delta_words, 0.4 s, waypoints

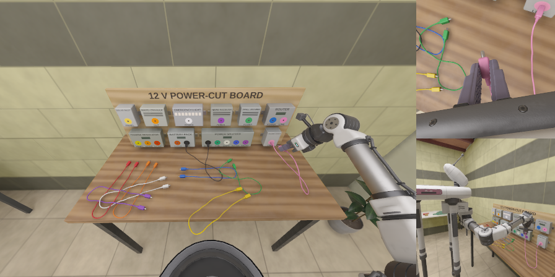R 336 432 444, -29 85 44, 84 0 55, 13. Base. Camera 1438, 0 65 76, 100 0 0

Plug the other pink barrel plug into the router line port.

R right 56 up 20 away 80 tipaway 1 cw 26 close 13 B500500500
